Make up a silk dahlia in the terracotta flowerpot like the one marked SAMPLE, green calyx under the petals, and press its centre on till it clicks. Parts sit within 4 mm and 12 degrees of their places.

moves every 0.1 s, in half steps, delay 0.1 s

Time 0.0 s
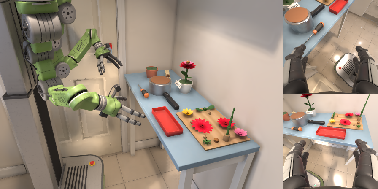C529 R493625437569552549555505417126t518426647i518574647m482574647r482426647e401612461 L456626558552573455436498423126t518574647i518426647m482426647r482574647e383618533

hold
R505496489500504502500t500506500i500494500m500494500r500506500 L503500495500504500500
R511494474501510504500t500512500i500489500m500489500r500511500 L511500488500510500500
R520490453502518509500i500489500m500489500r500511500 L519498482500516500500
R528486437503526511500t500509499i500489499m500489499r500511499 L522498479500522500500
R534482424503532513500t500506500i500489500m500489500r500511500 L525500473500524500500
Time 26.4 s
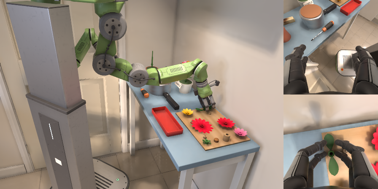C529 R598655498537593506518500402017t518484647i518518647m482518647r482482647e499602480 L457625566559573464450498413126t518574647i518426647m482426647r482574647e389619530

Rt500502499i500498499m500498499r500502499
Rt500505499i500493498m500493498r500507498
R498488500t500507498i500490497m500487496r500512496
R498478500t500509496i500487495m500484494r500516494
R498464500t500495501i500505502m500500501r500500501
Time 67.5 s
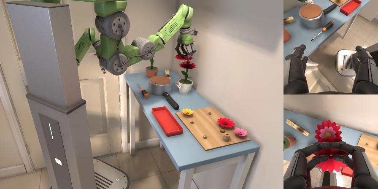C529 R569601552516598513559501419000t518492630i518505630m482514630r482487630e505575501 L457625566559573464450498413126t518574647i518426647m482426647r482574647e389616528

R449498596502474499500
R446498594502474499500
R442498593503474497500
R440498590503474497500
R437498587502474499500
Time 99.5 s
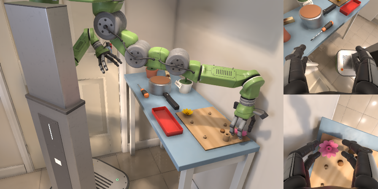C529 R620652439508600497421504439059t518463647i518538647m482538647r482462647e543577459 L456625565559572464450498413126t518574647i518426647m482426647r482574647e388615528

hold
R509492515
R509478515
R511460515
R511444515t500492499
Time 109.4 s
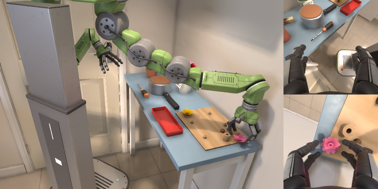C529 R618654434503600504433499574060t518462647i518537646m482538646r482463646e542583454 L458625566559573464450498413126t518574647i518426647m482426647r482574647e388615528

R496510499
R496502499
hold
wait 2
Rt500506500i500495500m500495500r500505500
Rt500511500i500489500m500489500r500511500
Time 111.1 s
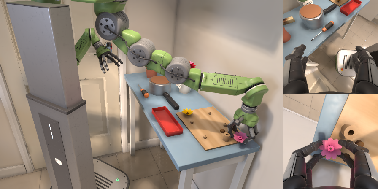C529 R618655434504600504433500574040t518472646i518528646m482523645r482478645e542584454 L458625566559573464450498413126t518574647i518426647m482426647r482574647e388615528

R498470500i500493498
R498456500
R496452501
R496460501
R496474499
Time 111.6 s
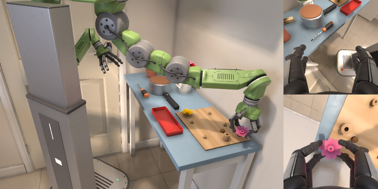C529 R618646434504600504433500574040t518472646i518528646m482522645r482479645e541583454 L458625566559573464450498413126t518574647i518426647m482426647r482574647e388615528

R498488500
hold
hold
hold
R483488508500506500500
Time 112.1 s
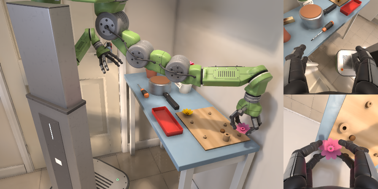C529 R618644434504600504433500574040t518472646i518528646m482521645r482479645e542582454 L458625566559573464450498413126t518574647i518426647m482426647r482574647e388615528

R468480521500516500500
R452476535500524500500
R443470546500530500500
R442472549500534502500
R447476548501536504500
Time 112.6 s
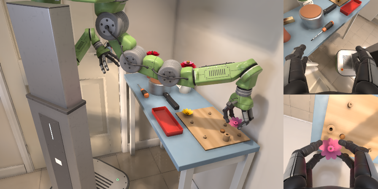C529 R610639441505600503446501584040t518472646i518528646m482521645r482479645e533590459 L458625566558573464450498413126t518574647i518426647m482426647r482574647e388615528

R449480549500536506500
R449482549500536506500
R450484551500536506500
R448482551500536506500
R450482549501534504500
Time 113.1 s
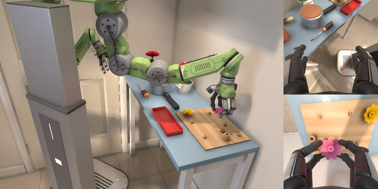C529 R596634454503600500477500597040t518472646i518528646m482521645r482479645e521592467 L458625566558573464450498413126t518574647i518426647m482426647r482574647e388615528

R453484546501530504500
R465488534501524504500
R475492525501518504500
R486496513
hold
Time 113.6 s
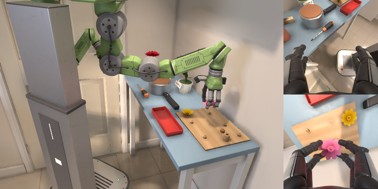C529 R586630465501600500501500600040t518472646i518528646m482521645r482479645e513590471 L457625566559573464450498413126t518574647i518426647m482426647r482574647e388615528

R496498499
hold
R496496501500502500500
R497488520500508502500
R495478544500516502500e498468516 Le500502500
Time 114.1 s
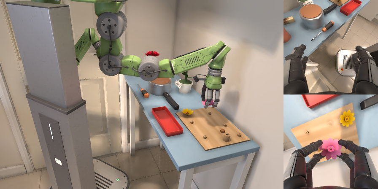C529 R586630465500600500503500600040t518472646i518528646m482521645r482479645e512589472 L458625566559573464450498413126t518574647i518426647m482426647r482574647e388615528

R495466569501524504500
R494458589501530504500
R494454597500534506500
R492452599502536507500
R488450598502536507500e512460534
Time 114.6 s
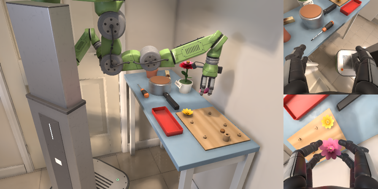C529 R585620487495600500529501596040t518472646i518528646m482521645r482479645e514575480 L458626566559573464450498413126t518574647i518426647m482426647r482574647e389615528

R486450597503536505500e514470534 Le500502500
R484452597505536505500e512468534 Le500504500
R482450597505536505500e512466536 Le501504502
R480452594505534505500e510468535 Le501504502
R479454594505532505500
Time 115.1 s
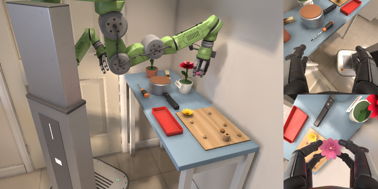C529 R581608514491599505559501581040t518472646i518528646m482521645r482479645e517566490 L458625566559573464450498413126t518574647i518426647m482426647r482574647e389616528

R475454593505534505500e506468534
R471454590505534505500
R467464589505530503500e498482534
R464474586505528503500e494498533
R459486582505532503500e490512531
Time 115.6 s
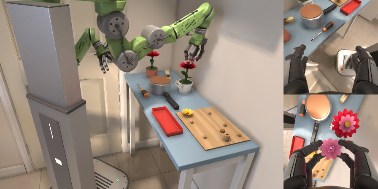C529 R576598537489599511578502563040t518472646i518528646m482521645r482479645e517560497 L458625566559573464450498413126t518574647i518426647m482426647r482574647e389616528

R456492584507536504500e486518530
R453496589507538504500e484520531 Le497488497
R450496593508538502500
R448498592508538502500
R447502590508536502500
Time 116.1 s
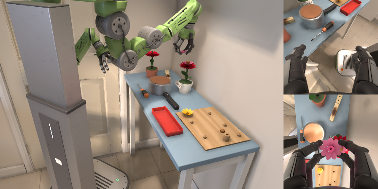C529 R564595561491598519594502534040t518472646i518528646m482521645r482479645e513563506 L458625566558573464450498414126t518574647i518426647m482426647r482574647e388615528

R443500589508536502500
R437504587508538502500
R431506586508538500500e464520530
R428508583508536500500e463522532
R424508580508532500500e463520532 Le500496500
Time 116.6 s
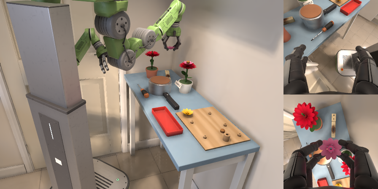C529 R547597588498596527600503497040t518472646i518528646m482521645r482479645e503568516 L457626566559573464450498413126t518574647i518426647m482426647r482574647e389615528

R420506579508530500500
R419506575507528498500
R421512569507526498500
R437522554504520499500
R456534534504514501500
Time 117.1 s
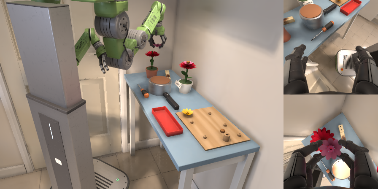C529 R529600607506595531596503472040t518472646i518528646m482521645r482479645e494570523 L457626566559573464450498413126t518574647i518426647m482426647r482574647e388615527

R478536515
R493530502
R501516496500500498500
R501504496
hold
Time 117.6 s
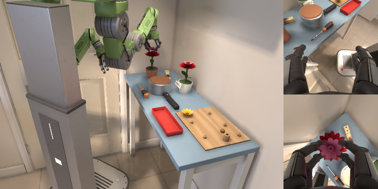C529 R523607612508594532594503466040t518472646i518528646m482521645r482479645e491573524 L457625566559573464450498413126t518574647i518426647m482426647r482574647e388615527

hold
hold
hold
R503500497
hold
R501498496
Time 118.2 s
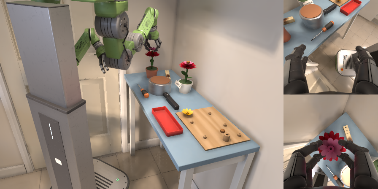C529 R523608612509594532594503466040t518472646i518528646m482521645r482479645e491574524 L457625566559573464450498413126t518574647i518426647m482426647r482574647e388615527

hold
hold
R497502497
R496504499
hold
hold
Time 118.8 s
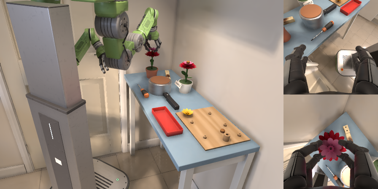C529 R523608612509594532594503466040t518472646i518528646m482521645r482479645e491574524 L457625566559573464450498413126t518574647i518426647m482426647r482574647e388615527

R499502498
R499506498
R499508498
R500506498
R501504496
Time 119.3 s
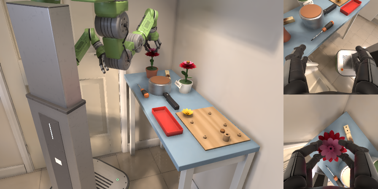C529 R523610612509594532594503466040t518472646i518528646m482521645r482479645e491575523 L457625566559573464450498413126t518574647i518426647m482426647r482574647e388615527

hold
hold
hold
Rt500502500i500496499
Rt500499500i500499500
Ri500501500m500501500r500499500
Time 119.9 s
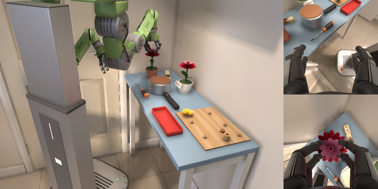C529 R523610612509594532594503466040t518471647i518528646m482521645r482479645e491575523 L457625566559573464450498413126t518574647i518426647m482426647r482574647e388615527

Rt500499500i500502500m500502500r500498500
Rt500498500i500503500m500503500r500497500
Rt500497500i500503500m500504500r500496500
Rt500492500i500508500m500512501r500487501
Rt500494500i500507500m500512501r500487501
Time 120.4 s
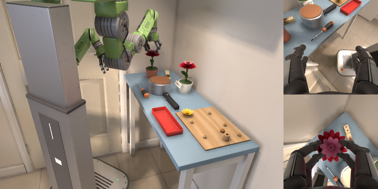C529 R523610612509594532594503466047t518468647i518531646m482525645r482475645e491575523 L457625566559573464450498413126t518574647i518426647m482426647r482574647e388615527

Rm500511501
hold
hold
hold
Rr500499500
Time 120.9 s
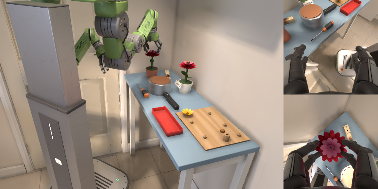C529 R523610612509594532594503466058t518463647i518537646m482537646r482464646e491575523 L457625566559573464450498413126t518574647i518426647m482426647r482574647e388615527

hold
hold
R499482498
R499464498
R498454500
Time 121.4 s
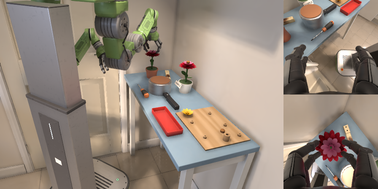C529 R523607612509594532594503466058t518463647i518537646m482537646r482463646e491573524 L457625566559573464450498413126t518574647i518426647m482426647r482574647e388615527

R499458498
R499472498e504488507
Re503498505
hold
hold
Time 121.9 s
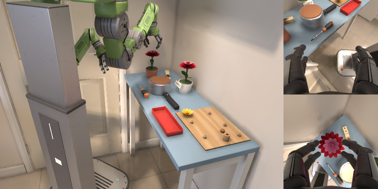C529 R523601612509594532594503466058t518463647i518537646m482537646r482463646e491570525 L457625566559573464450498413126t518574647i518426647m482426647r482574647e388615528

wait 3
R515496483t500506500i500495500m500495500r500505500
R534492465500502500500t500511500i500489500m500489500r500511500
R553492445500506500500t500512500i500488500m500488500r500512500
R567492430500510500500t500504499i500495499m500495499r500505499
R573494422498510500500t500515496i500478494m500479494r500521494e526510463
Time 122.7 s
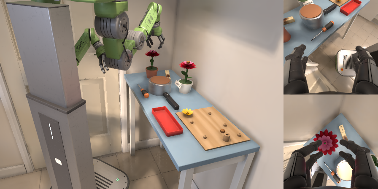C529 R529600606509594532593503465041t518472647i518529647m482529647r482471646e493571521 L457625566559573464450498413126t518574647i518426647m482426647r482574647e388615528

R574494420498508500500t500502500i500497500m500497500r500503500
R572494419498508500500t500511497i500485496m500485496r500514496
R570494417498508500500t500495502i500507503m500507503r500493503
R568494416498508500500
R565494413498508500500
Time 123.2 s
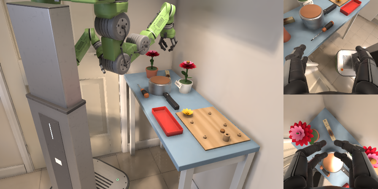C529 R549599584512594531590503457017t518482644i518516644m482515644r482484643e499573510 L457625566559573464450498413126t518574647i518426647m482426647r482574647e388615528

R562496410498510500500
R560498408498510500500
R558498409498508500500
R556498407498508500500
R554500406498510500500
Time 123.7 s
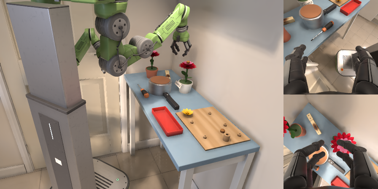C529 R566598560514595529587502450031t518476646i518524647m482524647r482476646e503573499 L457625566559573464450498413126t518574647i518426647m482426647r482574647e389615528

R554502406498510500500
R552508408498508500500
R550514407498508500500
R544528408498508500500
R537540408498508500500
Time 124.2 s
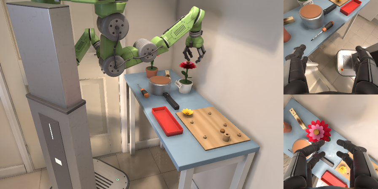C529 R581600536516595527582502443031t518476646i518524647m482524647r482476646e508575491 L457625566559573464450498413126t518574647i518426647m482426647r482574647e389615528

R535546410498508500500
R535548410498508500500
R533548411499508498500
R531548409499508498500
R527548408499508498500
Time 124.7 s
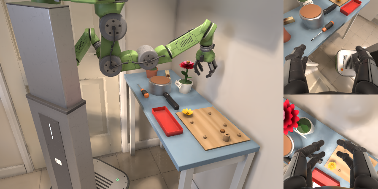C529 R591612511518595525578502438031t518476646i518524647m482524647r482476646e510581482 L458625566559573464450498413126t518574647i518426647m482426647r482574647e389615528

R525546407499508498500
R525546407498508500500
R523548407498508500500
R521548406498508500500
R520546406499506498500
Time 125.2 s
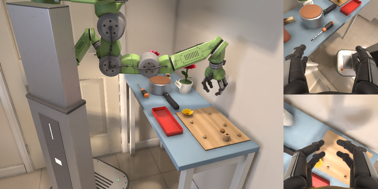C529 R599626486520595523574501433031t518476646i518524647m482524647r482476646e512587474 L458625566559573464450498413126t518574647i518426647m482426647r482574647e389615528

R517546407499506498500
R513548406499506498500
R513546408498506500500
R511542414498506500500
R509532432
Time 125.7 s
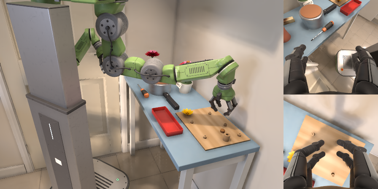C529 R605640459521595522570501428031t518476646i518524647m482524647r482476646e518591463 L458625566559573464450498413126t518574647i518426647m482426647r482574647e389615528

R505522454499504498500
R501510478
hold
hold
hold
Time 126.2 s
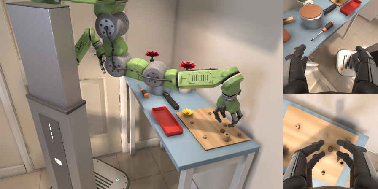C529 R606645450522595521568500427031t518476646i518524647m482524647r482476646e519591460 L458625566559573464450498413126t518574647i518426647m482426647r482574647e389615528

hold
hold
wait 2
R496496501
hold
hold
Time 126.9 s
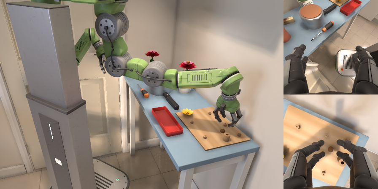C529 R606644451522595521568500427031t518476646i518524647m482524647r482476646e518592461 L458625566559573464450498413126t518574647i518426647m482426647r482574647e389615528

hold
R498514501 Le500490494
R499532504500498500500
R498540501
R498540500
R498530501
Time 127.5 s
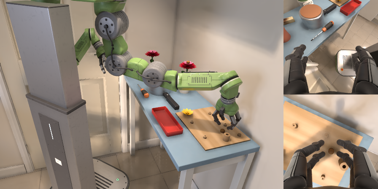C529 R606651451522595521569500427031t518476646i518524647m482524647r482476646e518593461 L458625566559573464450498413126t518574647i518426647m482426647r482574647e388614527

R498520501
R496510499
hold
hold
hold
